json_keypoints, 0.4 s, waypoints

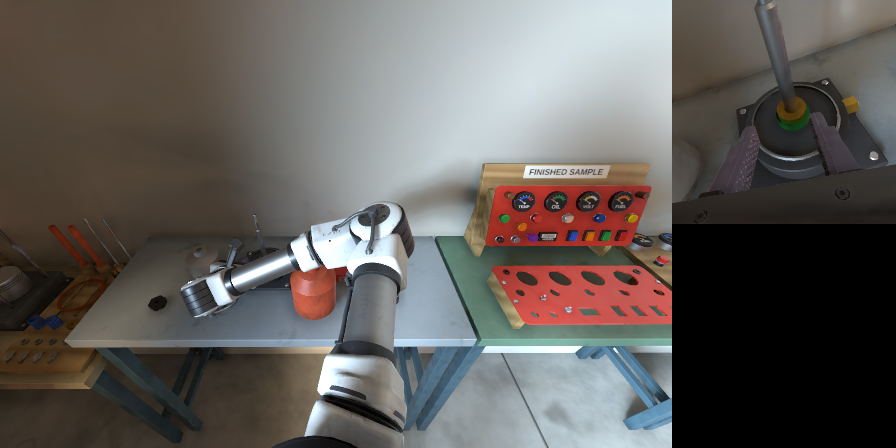R 792 104 928, 81 -31 -50, -35 -94 1, 49. Base. Camera 254 -17 1469, 76 -15 -63, -20 -98 0
{"arm": {"points": [695.4, 141.3, 988.5, 804.5, 136.5, 927.8, 779.9, 71.6, 928.3]}, "base": [0.0, 0.0, 0.000]}

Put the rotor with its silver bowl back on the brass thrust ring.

{"arm": {"points": [676.6, 240.6, 991.6, 796.1, 262.2, 930.5, 749.9, 143.0, 931.8]}, "base": [-0.1, -0.4, 0.000]}
